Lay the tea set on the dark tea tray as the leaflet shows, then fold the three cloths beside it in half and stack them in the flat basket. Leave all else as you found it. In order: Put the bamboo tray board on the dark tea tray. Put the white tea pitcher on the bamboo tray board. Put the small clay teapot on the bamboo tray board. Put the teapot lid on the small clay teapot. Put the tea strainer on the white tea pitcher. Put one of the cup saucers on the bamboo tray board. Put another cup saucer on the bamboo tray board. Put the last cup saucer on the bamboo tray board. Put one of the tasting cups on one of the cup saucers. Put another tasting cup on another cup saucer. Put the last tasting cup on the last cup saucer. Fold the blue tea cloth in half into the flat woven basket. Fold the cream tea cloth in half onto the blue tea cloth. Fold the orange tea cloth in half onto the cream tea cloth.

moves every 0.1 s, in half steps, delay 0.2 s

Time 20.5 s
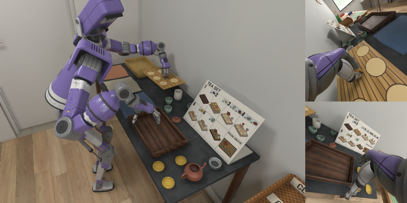C535 R495659436500600500598500521096t515488623i521606624m504606625r487607622e413649406 L526686608500600500454500589007t517465624i523442625m505442625r488443621e446638618

L500496500
hold
hold
L496498493t502462479
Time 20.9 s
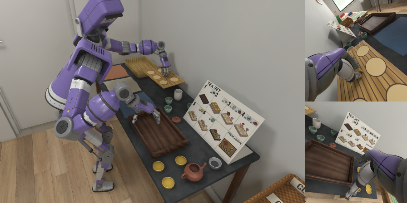C535 R495659436500600500598500521096t515488623i521606624m504606625r487607622e413649406 L526684608500600500455500589008t517465624i523442625m505442625r488443621e447638618

L492498484
L485498475
L482500467
L475500457500502500500
L470500448
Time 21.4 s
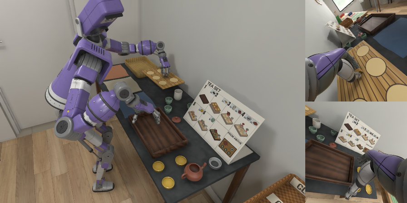C535 R495659436500600500598500521096t515488623i521606624m504606625r487607622e413649406 L524684605500600500455500589008t517465624i523442625m505442625r488443621e444639619

L467498440500502500500
L468498440
L467500440500502500500
L467500440499504502500
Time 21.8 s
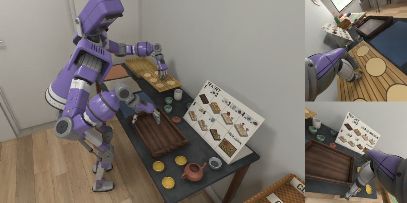C535 R495659436500600500598500521096t515488623i521606624m504606625r487607622e413649406 L517684592501600500456500590008t517465624i523442625m505442625r488443621e436643621

L468498440
L468500438500502500500
L467500440500502500500t501462479i497524489
L467500440
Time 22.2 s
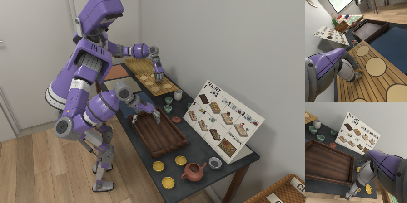C535 R495659436500600500598500521096t515488623i521606624m504606625r487607622e413649406 L511685581500600500457500590008t517465624i523442625m505443625r488443621e433645621

L469498442498502500500
L470498446
L474500453500502500500
L480500462500504500500
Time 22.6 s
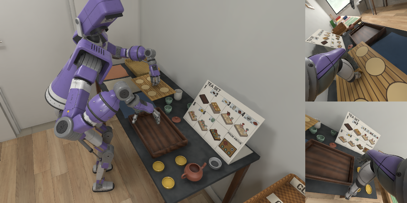C535 R495659436500600500598500521096t515488623i521606624m504606625r487607622e413649406 L503685567500600500458500591007t517464624i520441625m504443625r488444621e430649620

L487498472
L490498484
hold
hold
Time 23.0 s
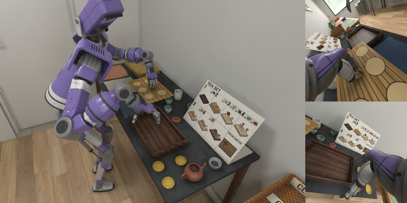C535 R495659436500600500598500521096t515488623i521606624m504606625r487607622e413649406 L499685559500600500460500592007t517464624i520441625m504443625r488444621e429650619

Lt500462479i499525488m500513494r500503499
L500498500
hold
B499498500
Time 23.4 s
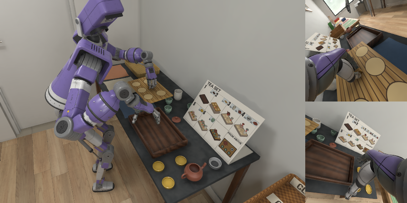C535 R495659436500600500598500521096t515488623i521606624m504606625r487607622e413649406 L498685559500600500460500592007t517464624i520441625m504443625r488444621e429650619

B499495500
B499491501
B499487501
B499484500
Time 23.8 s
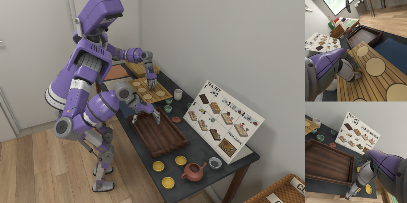C535 R495659435500600500598500521096t515488623i521606624m504606625r487607622e413649404 L498685558500600500460500592007t516465624i522442625m503443625r487443622e429650617

B499481500
B499478501
B498474501
B498471501
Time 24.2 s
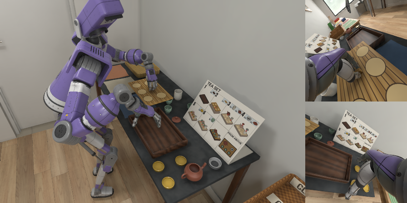C535 R496659429500600500598500521096t515488623i521606624m504606625r487607622e414649398 L499685552500600500460500592007t516465624i522442625m503443625r487443622e430650612

Lt500462480m502514493r501505498 B498470501
B497468501
B497466501
B497464501
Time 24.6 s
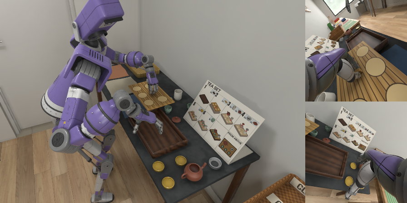C535 R498659417500600500598500521096t515488623i521606624m504606625r487607622e416649386 L501685540500600500460500591007t516465624i522442625m503443625r487443622e431650600

B497462501
B497461501
B498462501
B498462501
